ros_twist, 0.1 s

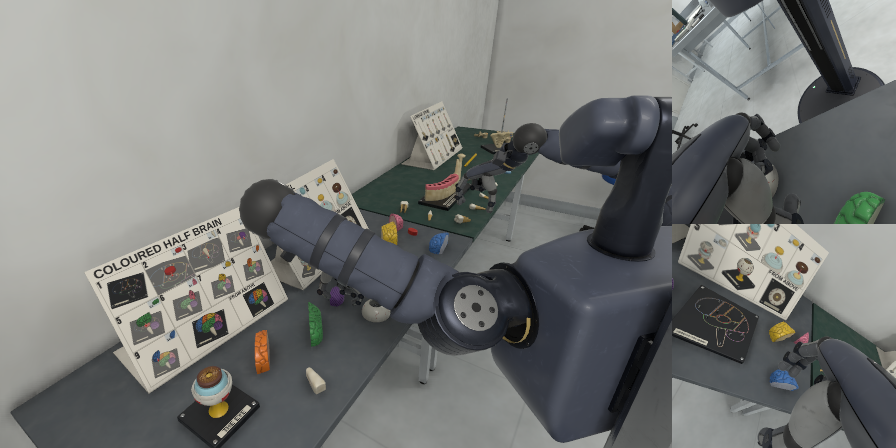R 543 -86 262, 0 0 -100, 87 50 0, 69, tips 15 5 124, 24 88 125, 6 89 125, -10 40 66, -21 40 59. L 428 325 103, -1 1 -100, 59 81 1, 34, tips 15 -13 110, 15 -81 111, 6 -43 74, -10 -40 66, -22 -39 60. Base. Camera -327 489 730, 86 -18 -47, -23 -97 -4

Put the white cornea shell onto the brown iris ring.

right_twist: {linear: {x: 0.000, y: 0.000, z: 0.000}, angular: {x: 0.00, y: 0.00, z: 0.00}}
right_gripper: {position: 0.069}
right_thumb: {thumb_x: 0.000, thumb_y: 0.000, thumb_z: 0.000}
right_index: {index_x: 0.000, index_y: 0.000, index_z: 0.000}
right_middle: {middle_x: 0.000, middle_y: 0.000, middle_z: 0.000}
right_ring: {ring_x: 0.000, ring_y: 0.000, ring_z: 0.000}
right_little: {little_x: 0.000, little_y: 0.000, little_z: 0.000}
left_twist: {linear: {x: 0.132, y: -0.241, z: -0.040}, angular: {x: -0.01, y: 0.02, z: 1.31}}
left_gripper: {position: 0.034}
left_thumb: {thumb_x: 0.000, thumb_y: 0.000, thumb_z: 0.000}
left_index: {index_x: 0.000, index_y: 0.000, index_z: 0.000}
left_middle: {middle_x: 0.000, middle_y: 0.000, middle_z: 0.000}
left_ring: {ring_x: 0.000, ring_y: 0.000, ring_z: 0.000}
left_little: {little_x: 0.000, little_y: 0.000, little_z: 0.000}
cmd_vel: {linear: {x: 0.000, y: 0.000}, angular: {z: 0.00}}
